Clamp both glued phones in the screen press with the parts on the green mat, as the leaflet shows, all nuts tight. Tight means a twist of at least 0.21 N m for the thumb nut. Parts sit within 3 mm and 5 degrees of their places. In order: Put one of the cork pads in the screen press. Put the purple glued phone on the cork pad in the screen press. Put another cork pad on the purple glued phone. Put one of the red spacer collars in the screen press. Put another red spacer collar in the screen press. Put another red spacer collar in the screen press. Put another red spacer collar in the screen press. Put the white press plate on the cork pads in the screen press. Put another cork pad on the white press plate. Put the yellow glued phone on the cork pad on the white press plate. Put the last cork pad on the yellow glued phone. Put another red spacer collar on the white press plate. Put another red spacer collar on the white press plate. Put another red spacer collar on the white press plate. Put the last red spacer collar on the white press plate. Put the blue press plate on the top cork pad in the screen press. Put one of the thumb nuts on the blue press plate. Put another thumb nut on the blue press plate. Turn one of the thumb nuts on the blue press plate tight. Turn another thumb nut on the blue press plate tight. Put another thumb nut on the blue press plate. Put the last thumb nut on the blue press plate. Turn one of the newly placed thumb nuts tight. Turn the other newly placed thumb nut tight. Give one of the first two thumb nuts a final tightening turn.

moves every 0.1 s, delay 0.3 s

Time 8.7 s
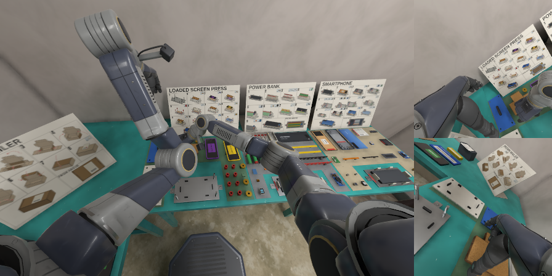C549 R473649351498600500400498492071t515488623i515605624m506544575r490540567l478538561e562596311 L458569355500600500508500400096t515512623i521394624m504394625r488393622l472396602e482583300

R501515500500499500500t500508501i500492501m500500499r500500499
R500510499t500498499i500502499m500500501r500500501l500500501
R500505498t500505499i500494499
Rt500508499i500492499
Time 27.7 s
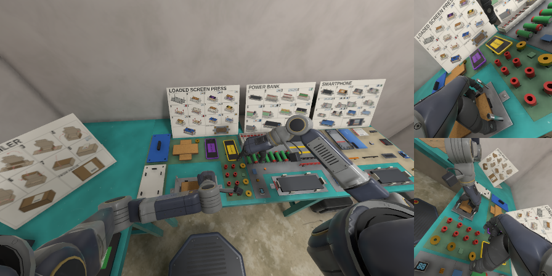C549 R550629329499600500400499509055t515499624i515595626m506543574r490540566l479539560e617595268 L507660313500600502508502400053t515500624i515407625m506456565r490458558l478459552e432621275

R479512521500498500500 L498469499r500500502l500500502e502493512
R472516528500496500500 L495461499500502500500m500500502r500500502e501491513
R468517530500496500500 L486465498500506500500r500500502e488492507
R467518531501496500500 L475475497500510500500r500500502l501500502e473493497
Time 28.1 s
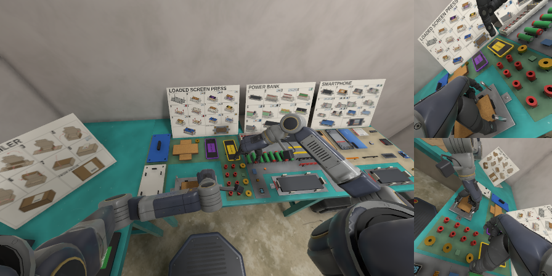C549 R546631333500600500400500508055t515499624i515595626m506543574r490540566l479539560e615595272 L507654313500600502508502400054t515500624i515406625m506456573r490459563l478460556e432620276

R467518532501496500500 L465484497500514500500r500501501e456491486
R467517532501496500500 L459489496500517500500r500501501e445486477
R468518532501497500500 L456491495499518500500e441480470
R469518532501497500500 L455491495499518500500e441473465
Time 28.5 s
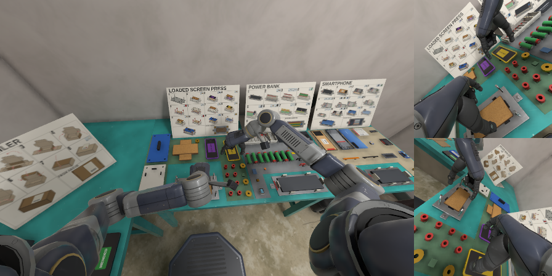C549 R532640347500600499400500501055t515499624i515595626m506543574r490540566l479539560e605595287 L499640312500600503496503400054t515500624i515406625m506456574r490459565l479461559e426617278

R470517530501496501500 L456491495500518500500e443465460
R473515527501497500500 L456492495500518500500
R481510520502498500500 L455492495499518501500
R488506513 L456491495499518501500
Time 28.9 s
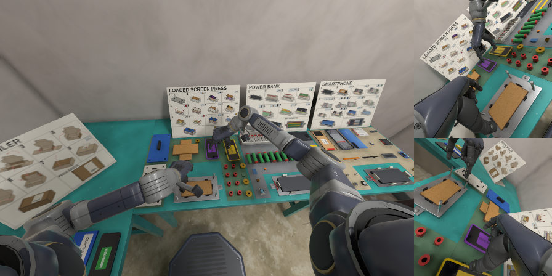C549 R518648362500600499400500495055t515499624i515595626m506543574r490540566l479539560e590594302 L480636311501600502469502405054t515500624i515406625m506456574r490460566l479460559e402608266

R493504507501499501500 L457491495499518500500
R497502503 L457491495499518500500
R499500501 L456491496500518500500
L457491497500518500500
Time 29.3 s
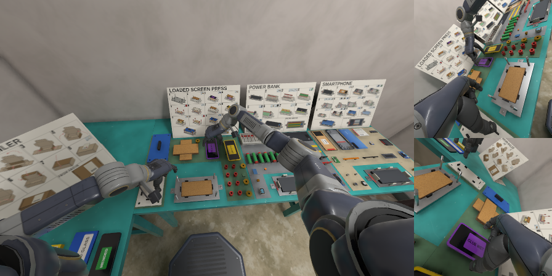C549 R511652370500600500400500492055t515499624i515595626m506543574r490540566l479539560e576592310 L461633309500600501444501417054t515500624i515406625m506456574r490460566l479460559e382588246

L457491497500519500500
L458491496499519499500
L458491495499519499500
L459491495500519500500
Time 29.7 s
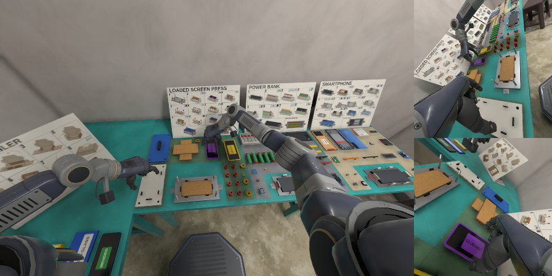C549 R510653371499600500400499492055t515499624i515595626m506543574r490540566l479539560e574592311 L441629307499600501424500435054t515500624i515406625m506456574r490460566l479460559e376568230

L463492495500518500500
L468494496499515501500e498496506
L477496497499511501500
L485497498499508501500
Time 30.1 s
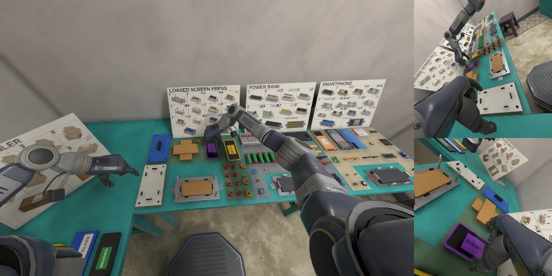C549 R510653371500600500400500492055t515499624i515595626m506543574r490540566l479539560e574592311 L422625306501600501409501459054t515500624i515406625m506456574r490460566l479460559e377570223

L492498498
L497498498500502500500
L499499498500501500500
hold
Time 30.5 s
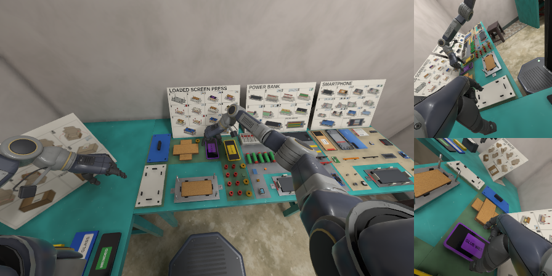C549 R510653371500600500400500492055t515499624i515595626m506543574r490540566l479539560e574592311 L412624305500600500404500473054t515500624i515406625m506456574r490460566l479460559e377569225

hold
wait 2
L502499499
R502499499 L503499499
hold
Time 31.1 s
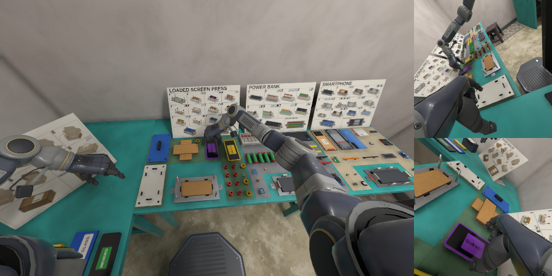C549 R510653371500600500400500492055t515499624i515595626m506543574r490540566l479539560e574592311 L411624305501600500403501474054t515500624i515406625m506456574r490460566l479460559e377569225

hold
R501500499
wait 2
Rt500499500i501502500m500500504
Rt500496500i504506500m499505523
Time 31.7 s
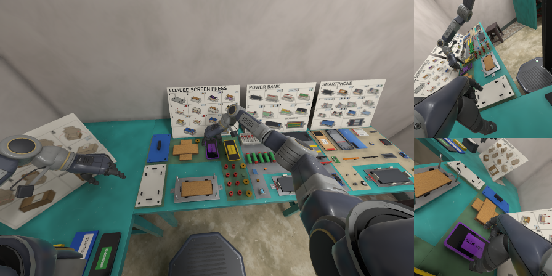C549 R510653371500600500400500492055t515499624i515595626m506543574r490540566l479539560e574592311 L412624305500600500403500474054t515500624i515406625m506456574r490460566l479460559e377569225

Rt500492499i506509499m498528543
Rt500491499i507508499m498552544
Ri505505499m500555527
Rm503535506
Rm502517500
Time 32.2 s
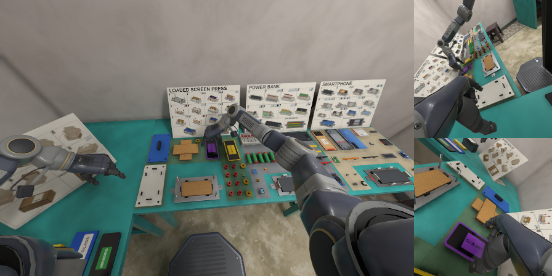C549 R510653371500600500400500492066t515494624i519601626m505549599r490540566l479539560e574592311 L412624305500600500403500474054t515500624i515406625m506456574r490460566l479460559e377569225

Rm501506499
hold
hold
hold
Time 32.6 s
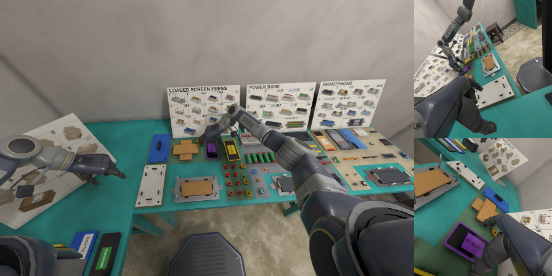C549 R510653371500600500400500492096t515488623i524606624m506603625r490540566l479539560e574592311 L412624305500600500403500474054t515500624i515406625m506456574r490460566l479460559e377569225

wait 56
R501507498t500506501i500495501m500497500
R502515498t500509501i500492501m500489500
R501517498t500508501i500493501m500495500
R501514499t500509500i500492500m500493500
R501510499t500512500i500488500m500488500
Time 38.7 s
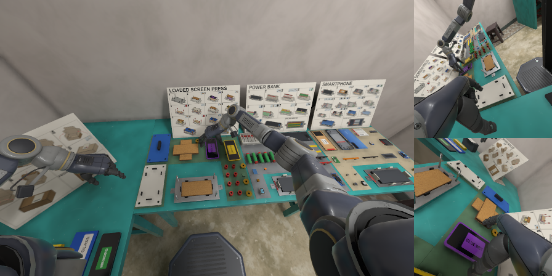C549 R510654371500600500400500492096t515489623i524604625m506606625r490540566l479539560e574593310 L412624305500600500403500474054t515500624i515406625m506456574r490460566l479460559e377569225

R501506499t500512500i500489500
Rt500506500i500490500m500488500
Rt501500500i500501500m500495500
Rt500506500i500499500m500499500
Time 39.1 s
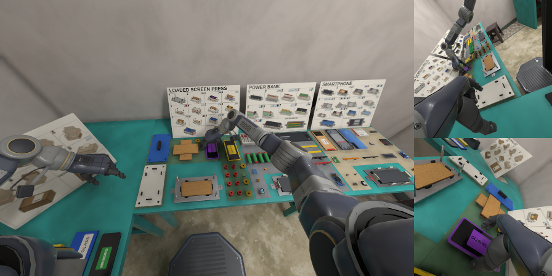C549 R510661371500600500400500492076t515502624i524592626m506594625r490540566l479539560e571595310 L412624305500600500403500474054t515500624i515406625m506456574r490460566l479460559e377569225

Rt501515500i500495500m500497499r500501498l500500498
Rt501524499i499490500m500493499r500500497
Rm500491499l501500497
Rt501522498i499489500m500490499r500500497
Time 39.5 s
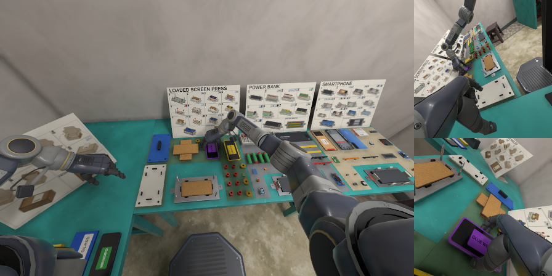C549 R510662371500600500400500492068t515504624i524587626m506586625r490540566l479539560e571595310 L412624305500600500403500474054t515500624i515406625m506456574r490460566l479460559e377569225

Rm500489499r500500497l501501498
R500494497500501500500l501500498
R499484495500502500500t501522498r500500497l500500498e511494500
R499478491500506500500
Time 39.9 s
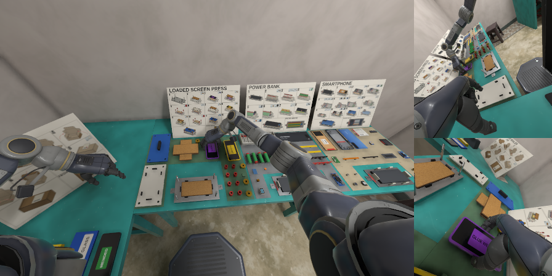C549 R510662371500600500400500492065t515507624i524587626m506587625r491540562l479539556e571595310 L412624305500600500403500474054t515500624i515406625m506456574r490460566l479460559e377569225

R497479484500512500500r499501497l500500498
R495481477500517500500
R493480474500518500500l500501498
R492480474500519501500
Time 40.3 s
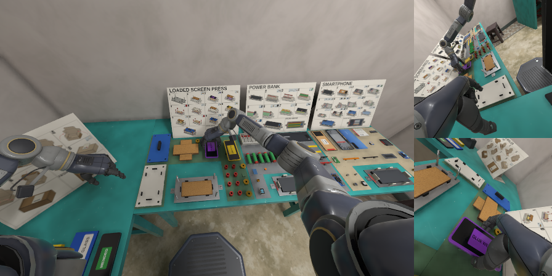C549 R510655368500600500400500499065t515507624i524587626m506587625r491540559l479540554e576594309 L412624305501600500403500474054t515500624i515406625m506456574r490460566l479460559e377569225

R492481474499519501500r500501499e521497490
R492483474499519501500
R492487474499519500500r500501499l500501499 L501499500
R492492473499519500500
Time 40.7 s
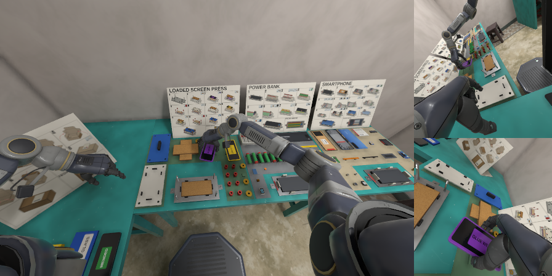C549 R506647357500600501404500527065t515507624i524587626m506587625r490541557l478541552e589596302 L412624305501600500403500474054t515500624i515406625m506456574r490460566l479460559e377569225

R493496473499519500500
R493498474499519500500r500502499
R492499474500519500500
R492499474500520500500
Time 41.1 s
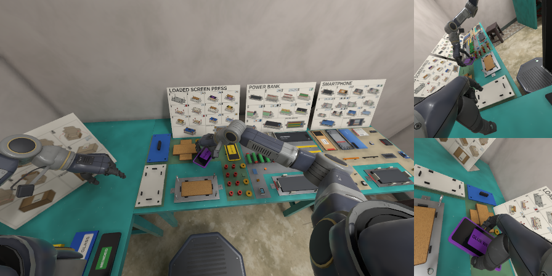C549 R502642346500600500415500553065t515507624i524587626m506587625r490542556l478542551e595595298 L412623305500600500403500474054t515500624i515406625m506456574r490460566l479460559e377569226

R493499474500520500500
R493499474500519500500
R493499475500519500500e480514499
R493499475500519499500
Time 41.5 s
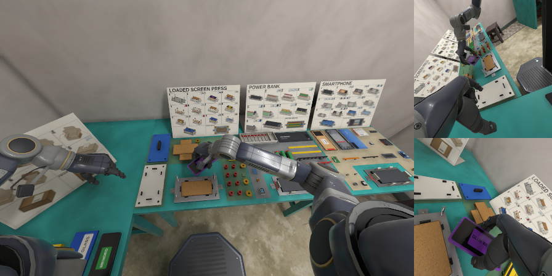C549 R499642335500600500435500576065t515507624i524587626m506587625r490543555l478542551e592602295 L412623305500600500403500474054t515500624i515406625m506456574r490460566l479460559e377569226

R493499474500519499500
R493499474499519500500
R493500474499519500500
R494506477500517500500
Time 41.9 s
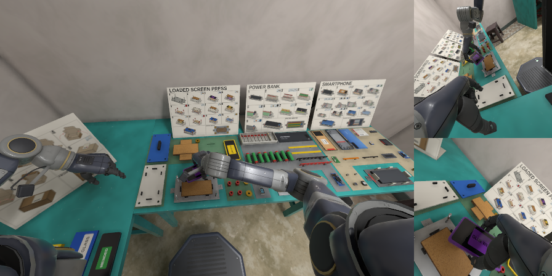C549 R495642324500600500460500592065t515507624i524587626m506587625r490543555l478542551e584610293 L412623305500600500403500474054t515500624i515406625m506456574r490460566l479460559e377569226

R495516482500513500500
R497523488500508499500e491508493
R500524494e499504494
R501520499500501500500e503503494
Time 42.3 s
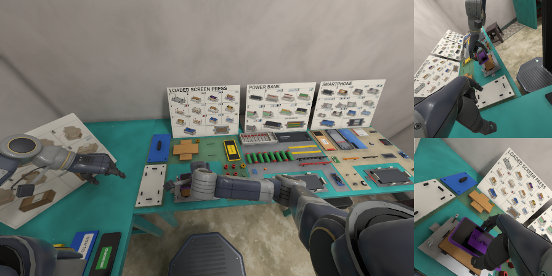C549 R492644314499600500486500599065t515507624i524587626m506587625r490543555l478542551e572616292 L412623305500600500403500474054t515500624i515406625m506456574r490460566l479460559e377569226

R501512500e503502496
R501505499
hold
hold
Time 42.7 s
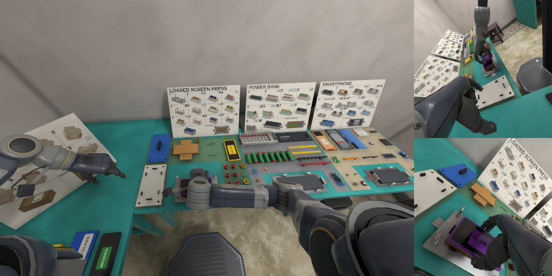C549 R492654312500600500492500600065t515507624i524587626m506587625r490543555l478542551e571619288 L412624305500600500403500474054t515500624i515406625m506456574r490460566l479460559e377569226

hold
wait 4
R500502499501500499500
R500506500501501498500
R501508500
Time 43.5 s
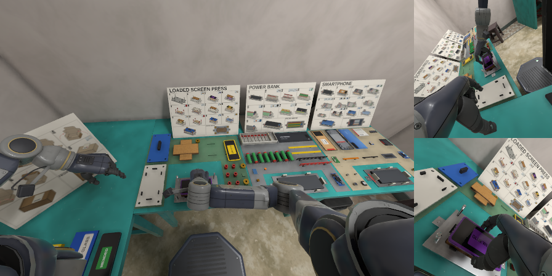C549 R492655312500600500491500600065t515507624i524587626m506587625r490543555l478542551e571619288 L412624305500600500403500474054t515500624i515406625m506456574r490460566l479460559e377569226

R501508499
R501507499
R501505499
hold
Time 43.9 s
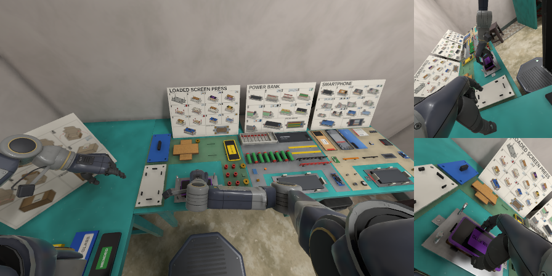C549 R492658312502600501492499600065t515507624i524587626m506587625r490543555l478542551e571620287 L412624305500600500403500474054t515500624i515406625m506456574r490460566l479460559e377569226

hold
R501500500t500516499i500492500m500492499
R501501500t500506500i500497500m500497500
Rt500499500i500501500m500501500
Rt500498500i500502500m500502500
Rt500497500i500504500m500504500
Rt500497500i500504500m500504500
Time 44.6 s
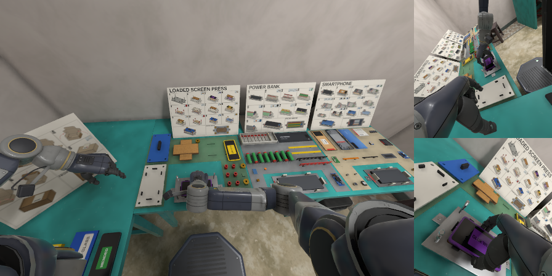C549 R491660312502600501492499600067t515506624i524587626m506588626r490543555l478542551e571620287 L412624305500600500403500474054t515500624i515406625m506456574r490460566l479460559e377569226

Rt500495500i500504500m500506500r500498504l500499504
Rm500506500l500499503
R501498499t500498500r500498507l501498506
R501490499i500501500m500503500r500499504l500499503
R501479500m500499500l500500503
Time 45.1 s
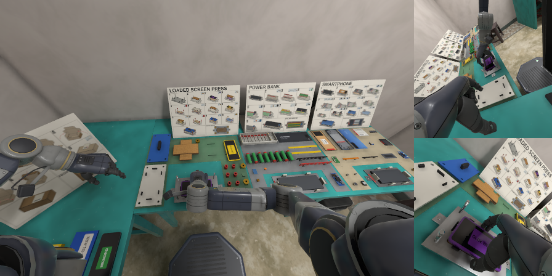C549 R492660312502600501492499600077t515501624i524593626m506593625r490542558l478541553e571620286 L412624305500600500403500474054t515500624i515406625m506456574r490460566l479460559e377569226

R499466502r500500502l500500502e491492514
R496461506m500498500e486488520
R489470518r500500502e483487521
R481482530r500500502l501500501e481486521
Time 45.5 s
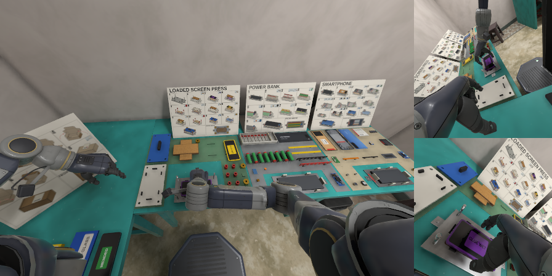C549 R491653312502600501492499600080t515500624i524594626m506595625r490541563l478540557e570620287 L412624305500600500403500474054t515500624i515406625m506456574r490460566l479460559e377569226

R475492540501500500500e479484520
R472498545501500501500e478483519
R472501546e478483517
R472503546501499501500e477483515
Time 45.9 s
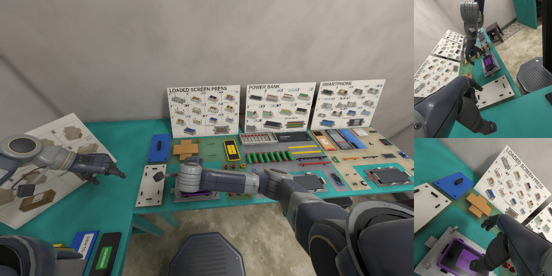C549 R485642323502600501492499600079t515500624i524594626m506594625r490541565l479539559e563614296 L412624305500600500403500474054t515500624i515406625m506456574r490460566l479460559e377569226

R472507546e475483512
R473511545502500502500e473484509
R474514544e471484507
R476514541
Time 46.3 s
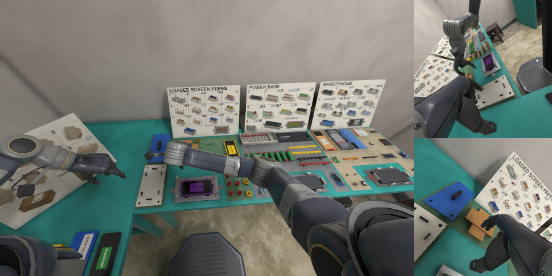C549 R472643343502600501492499600079t515500624i524594626m506594625r490541566l479539559e552606304 L412624305500600500403500474054t515500624i515406625m506456574r490460566l479460559e377569226

R482511531
R488508521
R494505513
R499502506
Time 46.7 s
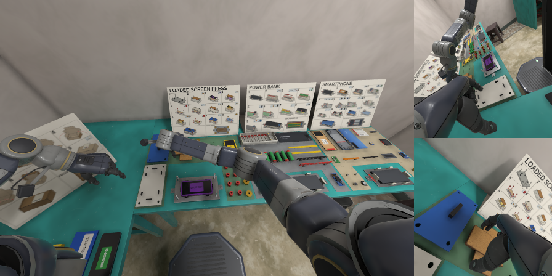C549 R460649362501600501492499600079t515500624i524594626m506594625r490541566l479539559e539599307 L412624305500600500403500474054t515500624i515406625m506456574r490460566l479460559e377569226

R501500502501500501500
hold
hold
hold
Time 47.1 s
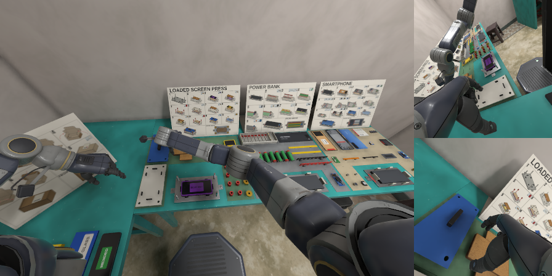C549 R457651367500600502492498600079t515500624i524594626m506594625r490541566l479539559e532596307 L412623305500600500403500474054t515500624i515406625m506456574r490460566l479460559e377569226

Rt500499500i499501500m500498500
Rt500497500i497504500m499484496
Rt500493500i494508499m498464482
Rt500490499i493510498m500455460
Rt500492498i494507498m501468456
Ri497504499
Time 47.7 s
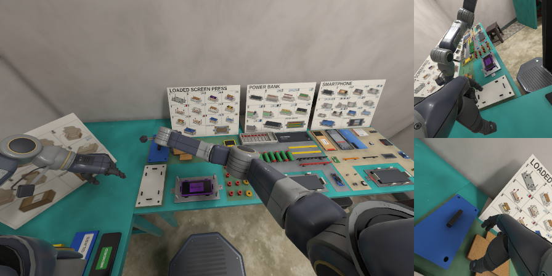C549 R457651367500600502492498600079t515499624i523595626m506589625r490541566l479539559e533596307 L412624305500600500403500474054t515500624i515406625m506456574r490460566l479460559e377569226

hold
Rm500499496
Rm500500498
hold
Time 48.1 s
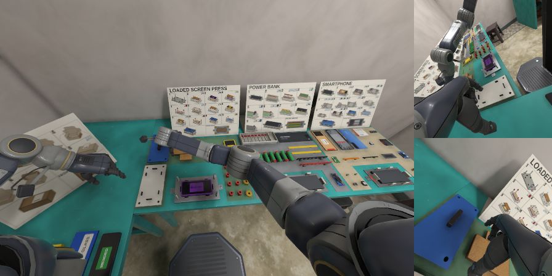C549 R457651367500600502492498600071t515489623i515605624m506544579r490541566l479539559e533596307 L412624305500600500403500474054t515500624i515406625m506456574r490460566l479460559e377569226

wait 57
R501507500t501508502i500497501
R501515500t501510502i500489502
R501517499t501511502i500495501m500500499
R501515499t500505500i500496500m501500500
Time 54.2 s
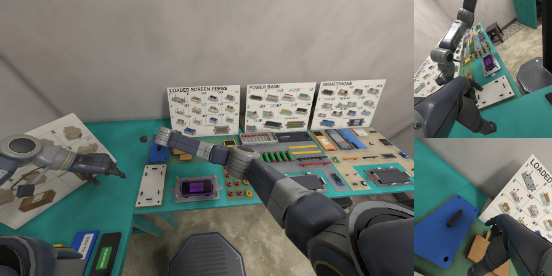C549 R457651367500600502492498600071t514488622i515606624m506544574r490541566l479539559e533596307 L412624305500600500403500474054t515500624i515406625m506456574r490460566l479460559e377569226

R502511499t500510500i500492500
R502506499t500511500i500487500
Rt500505500i500487500m499500500
Rt500504500i500495500m499500500
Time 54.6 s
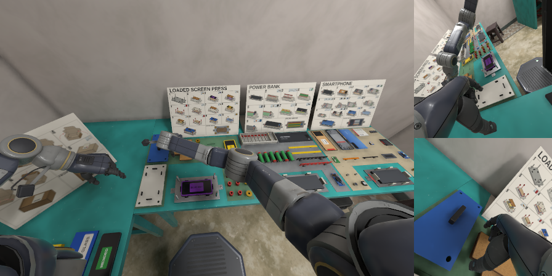C549 R457658367500600502492498600057t516499625i515598625m506544574r490541566l479539559e531598305 L412624305500600500403500474054t515500624i515406625m506456574r490460566l479460559e377569226

Rt500507500i500495500m500500499
Rt500517499i500488500m500500497r500500497l500500498
Rt501523498i501481499
Rt501521498i501480499m500500497r500500497l501500497
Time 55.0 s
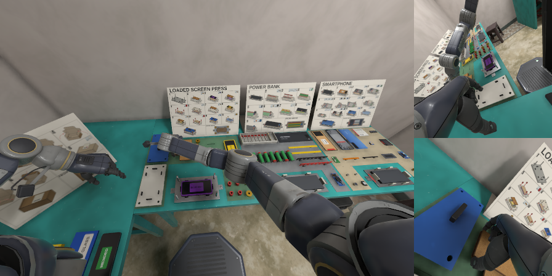C549 R457660367500600502492498600045t515505624i515587625m506544574r490541566l479539559e531598305 L412624305500600500403500474054t515500624i515406625m506456574r490460566l479460559e377569226

R501497498t501522498i502478499m500500497r500500497
R502488497m500500497l501501498
R503478493i502478498m500500497r500500497l500500498
R507472481e516499506
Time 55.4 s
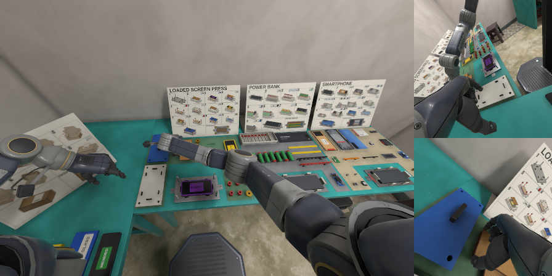C549 R457659367500600502492498600042t515508624i515587625m506544571r490541562l479540557e531598305 L412624305500600500403500474054t515500624i515406625m506456574r490460566l479460559e377569226

R512472467m500500497r500500497l500500498e522504504
R515475458e523509500
R516478453m500500497r500501498l500501498e520511498
R517481450e517512496
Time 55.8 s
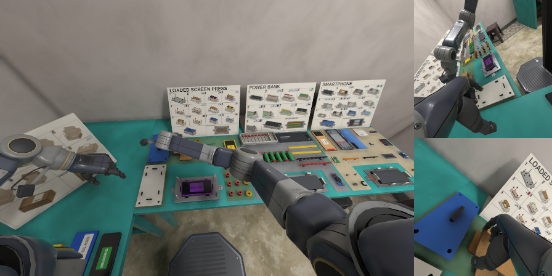C549 R459650361499600503492497600042t515508624i515587625m506544567r490541559l479540554e536598307 L412624305501600500403501474054t515500624i515406625m506456574r490460566l479460559e377569226

R517485449e514512494
R517491448m500501498r499501499l500501499e511513491
R518496448499499499500e509514489
R517500449e508514488
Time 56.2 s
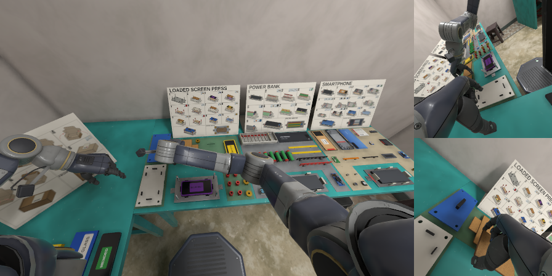C549 R466641341499600503492497600042t515508624i515587625m506544564r491541557l479541552e545603306 L412623305501600500403501474054t515500624i515406625m506456574r490460566l479460559e377569226

R516505452e506514487
R512516465e506514487
R508527479e507514487
R504528490e507511489
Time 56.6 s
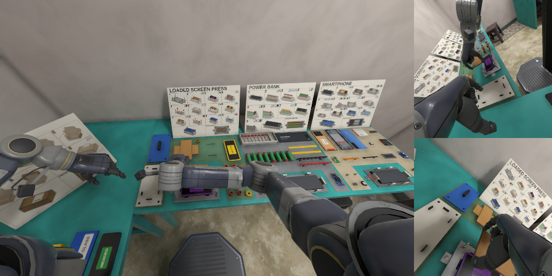C549 R473639319499600503491497600043t515508624i515587625m506545562r490542556l478542551e551610301 L412624305501600500403500474054t515500624i515406625m506456574r490460566l479460559e377569226

R502523496e505507492
R501515499
R501508499
R501503499
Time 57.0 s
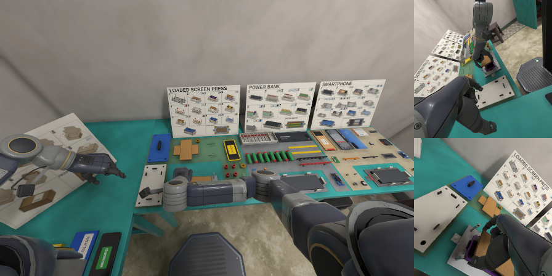C549 R475650311500600503491497600043t515508624i515587625m506545562r490542556l478542551e554615296 L412624305500600500403500474054t515500624i515406625m506456574r490460566l479460559e377569226

hold
Rt502522498r500501499
hold
hold
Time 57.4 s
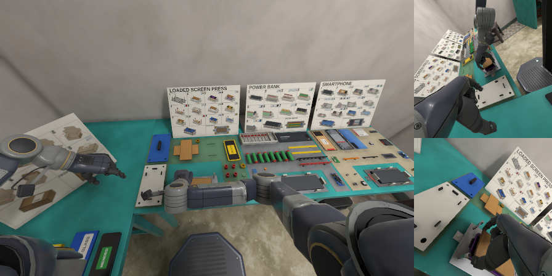C549 R475653311500600502491498600043t515508624i515587625m506545562r490542556l478542551e555617294 L412624305500600500403500474054t515500624i515406625m506456574r490460566l479460559e377569226

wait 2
R500503498
R500507498
R501508499500501500500
R502508499t501517499i500484499
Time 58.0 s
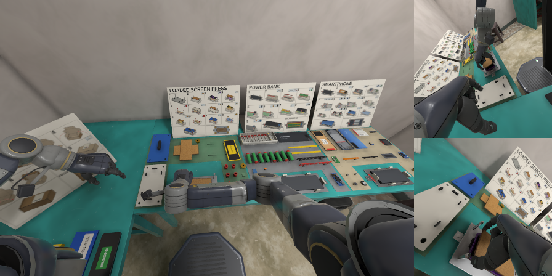C549 R475653311500600502491498600043t515508624i515587625m506545562r490543556l478542551e555617294 L412624305500600500403500474054t515500624i515406625m506456574r490460566l479460559e377569226

R501506499t500506500i500495500
R501504500t500499500i500501500
R501502499t500498500i501502500
Rt500497500i500503500
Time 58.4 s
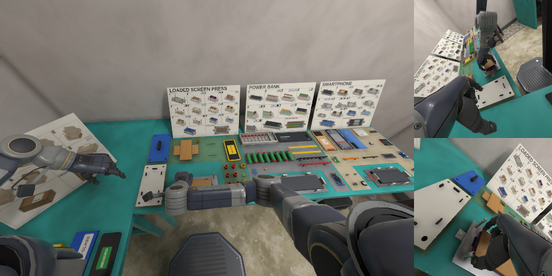C549 R475657311500600502492498600043t515508624i515587625m506545562r490543556l478542551e555618293 L412624305500600500403500474054t515500624i515406625m506456574r490460566l479460559e377569226

R501500499t500496500i500504500
Rt500494500i500505500m500499505r500498504l500499501
Rt500496500i500503500m500499506r500499504l501498505
R501498499m500501507r500498507l500499504
